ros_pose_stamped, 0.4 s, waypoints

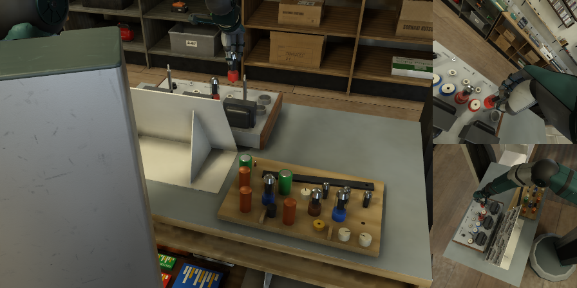R 633 -397 240, -1 0 -100, 81 -59 -1, 23, tips 15 28 124, 24 66 125, 6 66 125. Base. Camera -492 -138 767, 80 -14 -59, -20 -98 -3
pose: {position: {x: 0.6331, y: -0.3974, z: 0.2399}, orientation: {x: -0.890, y: -0.455, z: 0.003, w: 0.004}}
gripper: {position: 0.0227}
thumb: {thumb_x: 0.0153, thumb_y: 0.0282, thumb_z: 0.1240}
index: {index_x: 0.0243, index_y: 0.0661, index_z: 0.1252}
middle: {middle_x: 0.0057, middle_y: 0.0658, middle_z: 0.1249}
base: {forward: 0.0000, left: 0.0000, turn_left: 0.000}

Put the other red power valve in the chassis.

pose: {position: {x: 0.6464, y: -0.3919, z: 0.1699}, orientation: {x: -0.887, y: -0.461, z: 0.001, w: -0.002}}
gripper: {position: 0.0084}
thumb: {thumb_x: 0.0170, thumb_y: 0.0431, thumb_z: 0.1199}
index: {index_x: 0.0233, index_y: 0.0571, index_z: 0.1232}
middle: {middle_x: 0.0058, middle_y: 0.0590, middle_z: 0.1230}
base: {forward: 0.0004, left: 0.0000, turn_left: -0.001}
